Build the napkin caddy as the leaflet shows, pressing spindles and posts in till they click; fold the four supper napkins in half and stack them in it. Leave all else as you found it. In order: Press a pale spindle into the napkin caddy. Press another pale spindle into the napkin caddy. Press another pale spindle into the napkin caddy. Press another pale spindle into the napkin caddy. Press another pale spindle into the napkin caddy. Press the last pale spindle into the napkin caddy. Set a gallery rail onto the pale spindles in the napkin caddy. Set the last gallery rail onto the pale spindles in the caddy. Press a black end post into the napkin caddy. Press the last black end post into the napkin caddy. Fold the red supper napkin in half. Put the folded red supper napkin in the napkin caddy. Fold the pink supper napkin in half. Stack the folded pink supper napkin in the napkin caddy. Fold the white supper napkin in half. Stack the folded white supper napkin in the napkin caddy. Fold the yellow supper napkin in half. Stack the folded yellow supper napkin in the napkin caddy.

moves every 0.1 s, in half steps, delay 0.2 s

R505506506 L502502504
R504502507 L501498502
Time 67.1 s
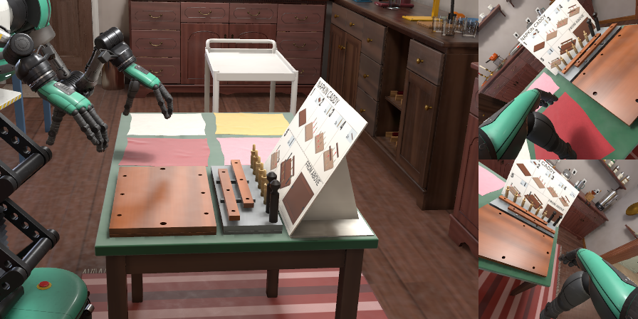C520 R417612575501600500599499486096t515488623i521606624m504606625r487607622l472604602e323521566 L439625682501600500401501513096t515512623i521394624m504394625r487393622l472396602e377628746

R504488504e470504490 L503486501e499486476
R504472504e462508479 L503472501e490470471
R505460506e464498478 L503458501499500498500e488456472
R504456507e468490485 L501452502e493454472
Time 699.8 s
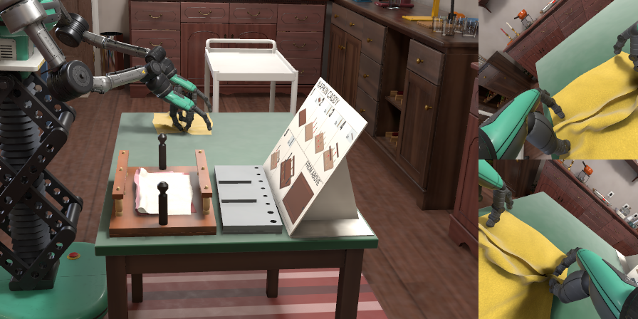C520 R459658753501600505599498511041t521537622i521555625m504632618r490538559l479537555e394605675 L458658800501600495401501489074t511495624i521443625m504369618r490462558l479463555e359595829

L499516503
Rt496490501
hold
hold
hold
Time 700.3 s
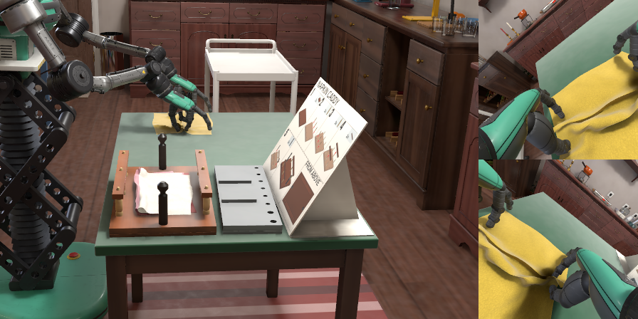C520 R459658753502600506599498511050t515528623i521555625m504632618r490538559l479537555e394605675 L458658800501600495401501489074t511495624i521443625m504369618r490462558l479463555e359595829

Lt499504499
Lt500484500
Lt500476501
Lt501475500
Lt503470498
Rt498494501 Lt504469497
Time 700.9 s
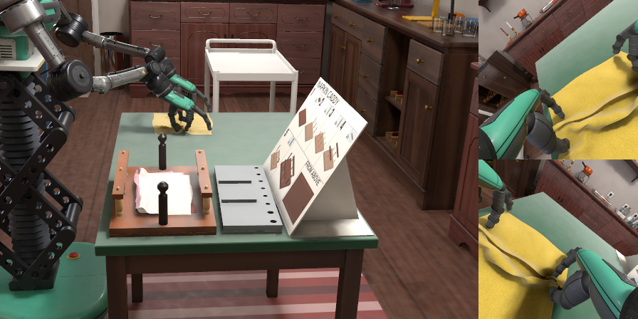C520 R459658753502600506599498511053t514525623i521556625m504632618r490538559l479537555e394605675 L457658799501600495401500489069t510490625i521443625m504369618r490462558l479463555e359595829

Lt505470496
Lt506470495
Lt507471493
Lt507471491
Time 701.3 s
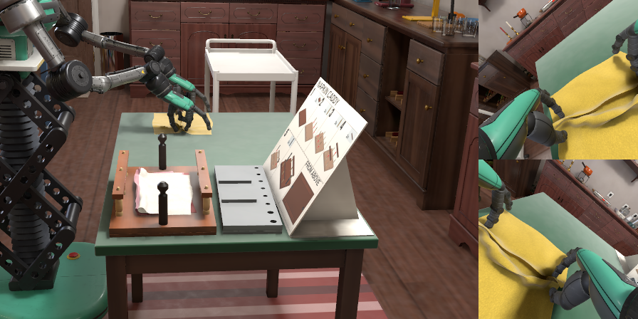C520 R459658753502600506599498511054t513525623i521556626m504632618r490538559l479537555e394605675 L457658800500600495401500489055t511476626i521443625m504369618r490462558l479463555e359595829

Lt508473489
Lt501491497
Lt499501500i499501500
Lt498504501i498503500
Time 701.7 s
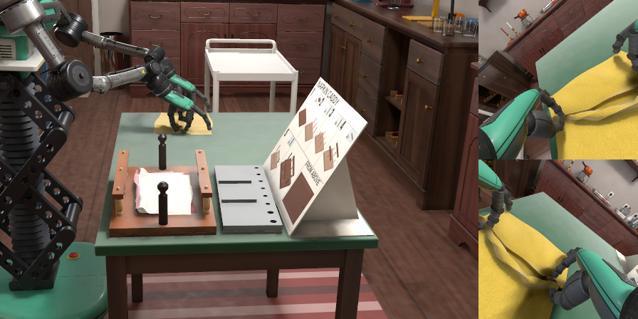C520 R459658753501600505599498511054t513524623i521556625m504632618r490538559l479537555e394605675 L457658800502600495401501489035t515455623i522442625m504369618r490462558l479463555e358595829

Rt500505501 Lt498504501i498505500
Rt501515501 Li500501500
Rt501516500 Lt500502499i501499500
Rt501514500
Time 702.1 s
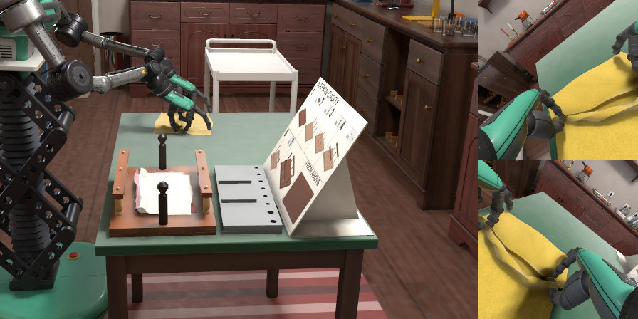C520 R459658753501600505599498511054t513524623i521556625m504632618r490538559l479537555e394605675 L458658799502600495401502489037t513458623i520444625m504369618r490462558l479463555e359595829

Rt501514498 Lt500500498
Rt504525494 Lt500500501
Rt505529492 Lt499500501
Rt506529491 Lt499501502
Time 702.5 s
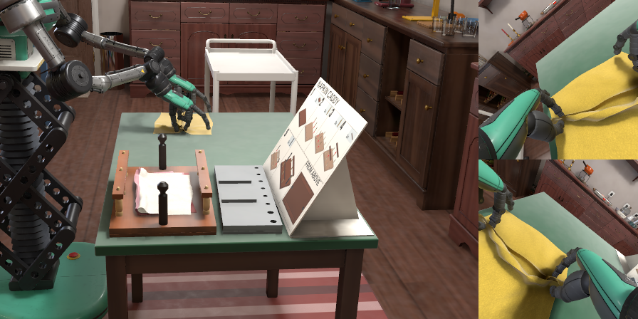C520 R458658753501600505599499511049t513530626i521557626m504632618r490538559l479537555e394605675 L457658800503600495401502489038t513459622i521443625m504369618r490462558l479463555e358595829

Rt502511496
Rt500500499
R509516500498500501500t499497500 Lt500500499
Rt499497501 Lt501499499
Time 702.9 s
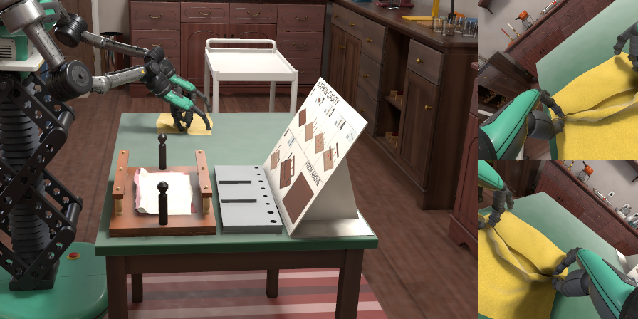C520 R458658753501600505599498511035t515544624i521557626m504632618r490538559l479537555e394605675 L457658800502600495401502489037t513458623i521443625m504369618r490462558l479463555e358595829

Rt499497501 Lt501499498
Lt499500500
Rt500498500 Lt499501501i500498500
Li500509496
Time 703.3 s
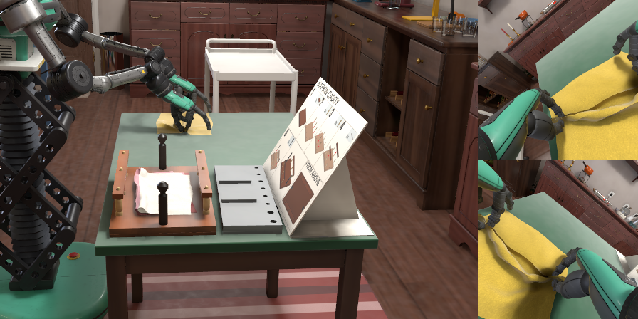C520 R459658753501600505599498511038t514541624i521557626m504632618r490538559l479537555e394605675 L458658800502600495401502489037t514458622i521444625m504369618r490462558l479463555e358595829

hold
Lt500500501i499510495
Lt501498499
Lt502496498
hold
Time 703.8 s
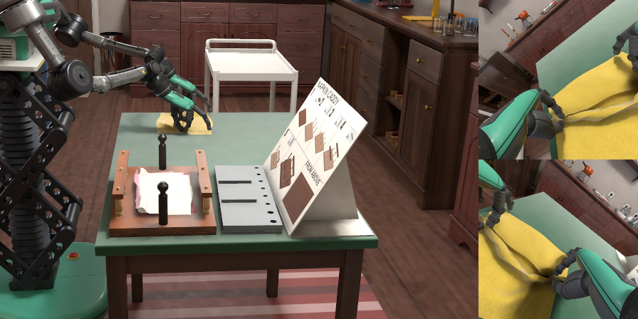C520 R459658753501600505599498511038t514541623i521556625m504632618r490538559l479537555e394605675 L458658800502600495401502489036t513459623i521446624m504369618r490462558l479463555e359595829

Lt504494497
Lt505492496
Lt506489496
Lt507486495
Lt508484495
Lt510482494
Lt511480493
Ri500492496 Lt512480492
hold
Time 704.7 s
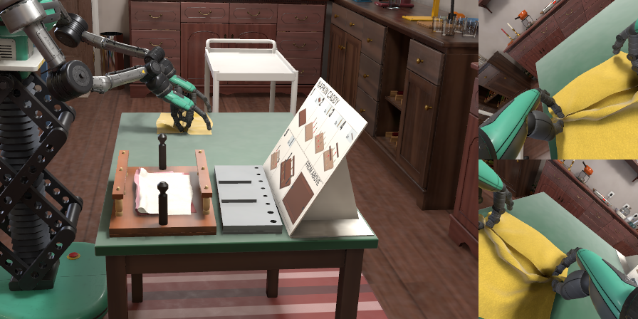C520 R459658753501600505599498511038t514541623i521556625m504632618r490538559l479537555e394605675 L457658800502600495401501489035t513457623i521445623m504369618r490462558l479463555e358595829

Ri500492496 Lt512484493
Ri499491495 Lt512487494
Lt512490495
Ri499492496 Lt512493496
Lt512493496
hold
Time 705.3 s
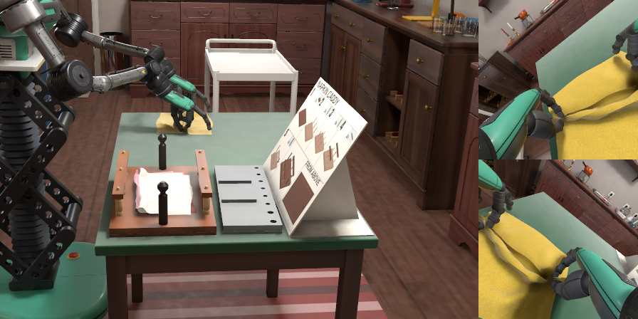C520 R459658753501600505599498511037t514540623i521553623m504632618r490538559l479537555e394605675 L457658800502600495401501489036t514458623i521444624m504369618r490462558l479463555e358595829

Lt511490495
Lt511487494
Lt512485494
Lt512483493
Lt513481493
Lt513480493
R503512496 L504512498t513480492
R503510496 L504508498
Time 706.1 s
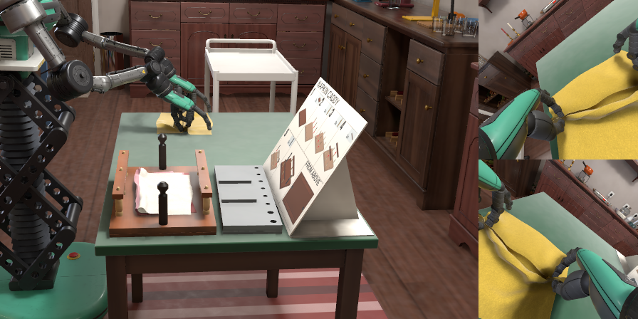C520 R459658753501600505599498511037t514540623i521553623m504632618r490538559l479537555e394605675 L457658800502600496401501489036t516458622i521444624m504369618r490462558l479463555e358595829

R504504498 L504504498t513483492
R505498497 L504496500t508489495
R504492500 L504490500t498500500
R505488502 L503488501t493503501
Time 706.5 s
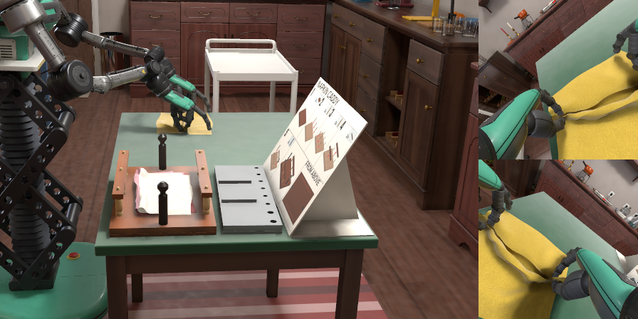C520 R459658753501600505599499511038t514539624i521552622m504632618r490538559l479537555e394605675 L457658800502600495401501489035t519455623i521441625m504369618r490462558l479463555e358595829

R505488502 L504488503501500502500t492503501
R505488502499500503500 L504488503t494500500
R504488503 L505488502
R503488501 L503488501
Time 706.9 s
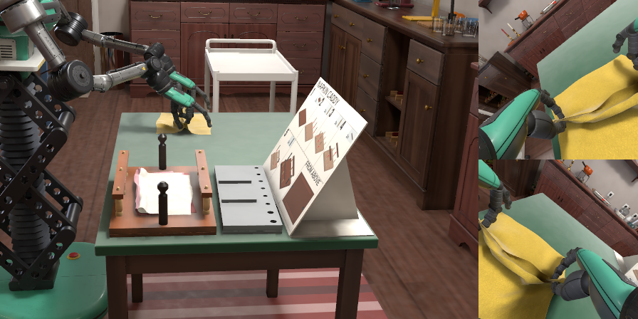C520 R459654752501600505599499511039t513537624i521549621m504632618r490538559l479537555e395604674 L457654800501600496401501489038t514462625i520449622m504369618r490462558l479463555e358594831

R504488500 L503488501
R505486502 L503488501
R505488502498498501500 L503488501
R505488502 L504488503
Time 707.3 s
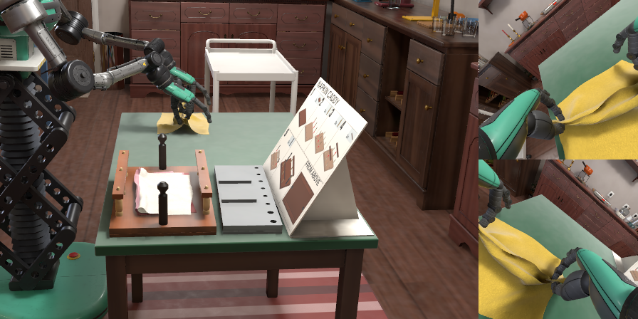C520 R459651752500600504599500511039t513537624i521549621m504632618r490538559l479537555e395604674 L457650799501600496401501489038t512463625i520451621m504369618r490462558l479463555e358593832

R505490502 L505490502499500503500
R504492500 L505492502
R504496500 L503496501
R504498503 L504498503
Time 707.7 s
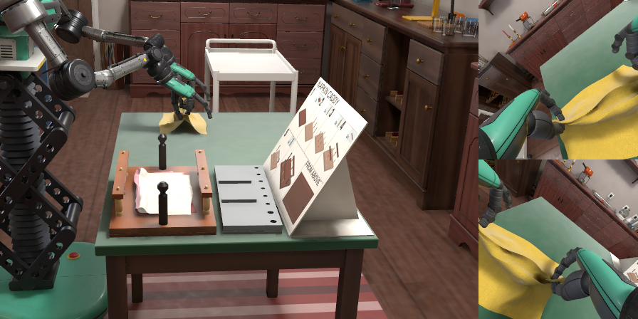C520 R459647752499600504599500512039t513537625i521549621m504632618r490538559l479537555e396604674 L457647799500600496401500489038t512463625i520451621m504369618r490462558l479463555e358592832

hold
L505504502
hold
hold
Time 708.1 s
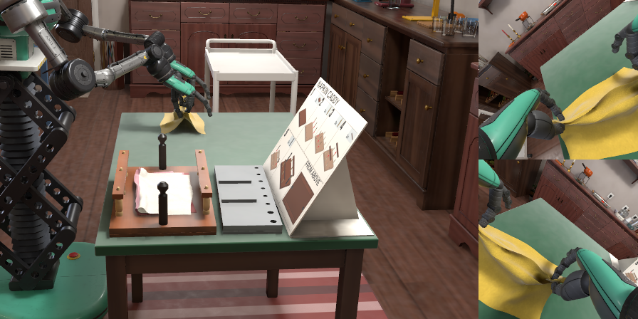C520 R459646752500600504599500512039t513537625i521549621m504632618r490538559l479537555e396604674 L456646799500600495401499489038t512463625i520451621m504369618r490462558l479463555e358592833

hold
Lt499511499i500489503
Lt499512499i500490502
Lt499514499i500490502
Lt499509499i500489501
Li500488502
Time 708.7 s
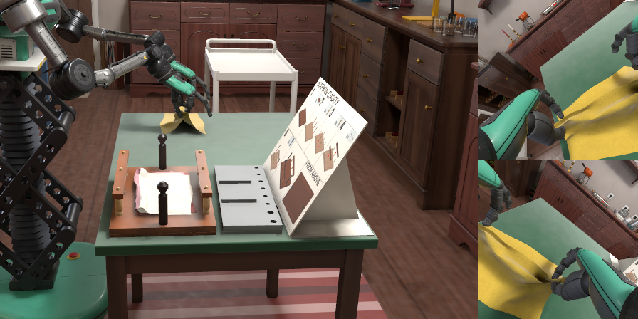C520 R459646752500600504599500512039t513537625i521549621m504632618r490538559l479537555e396604674 L456646799500600495401499489054t511474624i520441623m504369618r490462558l479463555e358592833

Li501488502
Lt500501500i501490501
hold
hold
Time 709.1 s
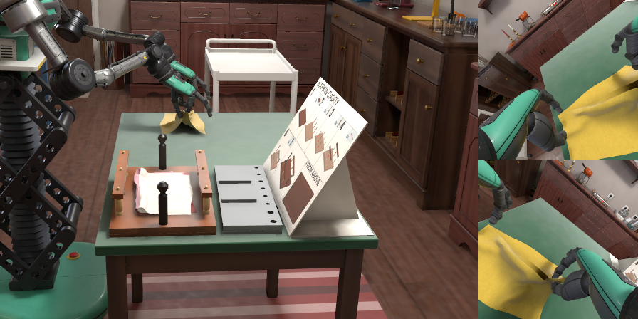C520 R459646752500600504599500512039t513537625i521549621m504632618r490538559l479537555e396604674 L456646799500600495401499489065t510479623i521428625m504369618r490462558l479463555e358592833

hold
hold
Rm500485506
Rm500484507
Rm499484506
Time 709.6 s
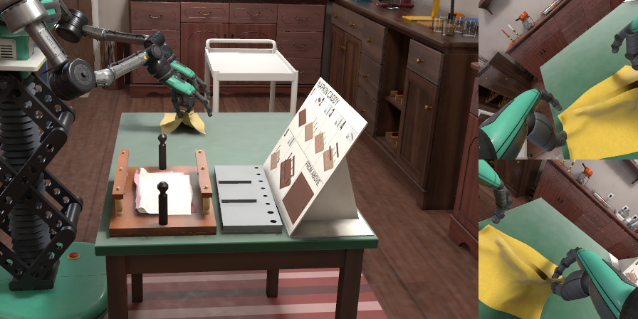C520 R459646752499600504599500512037t513537625i521549621m504628620r490538559l479537555e396604674 L456646799500600495401499489068t510479623i521424625m504369618r490462558l479463555e358592833

Rm499484504
Rm498483503
Rm499483502
Rm500483501
